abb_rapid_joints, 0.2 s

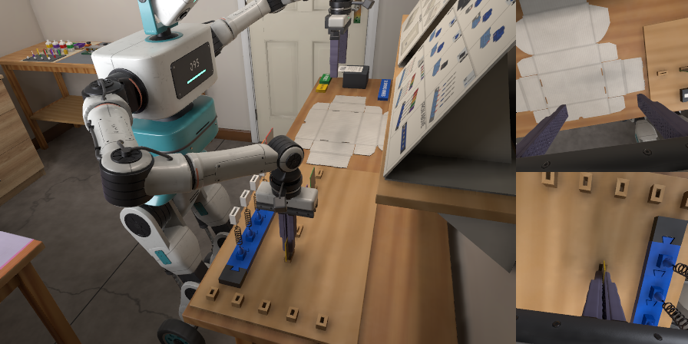R joints 86 47 -97 97 -94 80 -42, 480 -242 52, 0 0 -100, -100 -3 0, 2. L joints 122 58 -106 89 -73 102 -149, 466 362 284, 0 0 -100, 0 -100 0, 128. Torso joints 356. Base. Camera 692 -838 700, -35 75 -56, 93 37 -8
T_ROB_R: MoveAbsJ [85.9,47.2,-97.0,96.6,-94.1,80.5,-42.0], vmax, fine, tool0;
T_ROB_R: g_MoveTo 2.0;
T_ROB_L: MoveAbsJ [122.5,58.1,-105.7,89.1,-73.3,102.3,-149.4], vmax, fine, tool0;
T_ROB_L: g_MoveTo 128.0;
Set_torso [356.0];
Set_base [0.0,0.0,0.0];

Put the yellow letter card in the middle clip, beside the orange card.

T_ROB_R: g_MoveTo 0.0;
